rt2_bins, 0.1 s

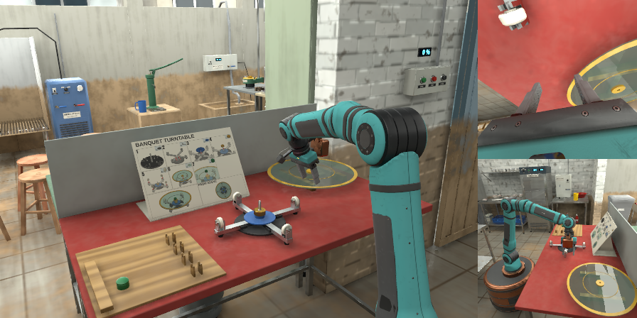R 773 -129 110, 8 -36 -93, 98 22 0, 65. Camera -443 540 626, 91 -29 -30, -31 -95 -3

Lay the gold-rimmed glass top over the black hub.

0 143 114 129 135 130 129 105
